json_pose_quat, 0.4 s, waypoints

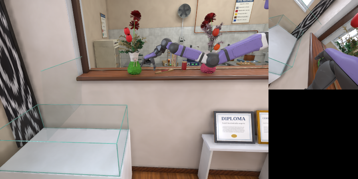R 745 -211 1316, 10 -19 -98, 94 -31 16, 65, tips 15 -10 122, 16 103 119, 6 36 87, -9 32 78, -18 33 71. Base. Camera 739 938 1568, 10 -93 -36, -100 -9 -3
{"arm": {"position": [0.745, -0.211, 1.316], "rotation": [0.108, 0.809, 0.578, -0.013], "gripper": 0.065, "thumb": [0.015, -0.010, 0.122], "index": [0.016, 0.103, 0.119], "middle": [0.006, 0.036, 0.087], "ring": [-0.009, 0.032, 0.078], "little": [-0.018, 0.033, 0.071]}, "base": [0.000, 0.000, 0.000]}

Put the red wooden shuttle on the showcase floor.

{"arm": {"position": [0.672, -0.365, 1.304], "rotation": [0.150, 0.852, 0.473, -0.165], "middle": [0.007, 0.036, 0.086]}}
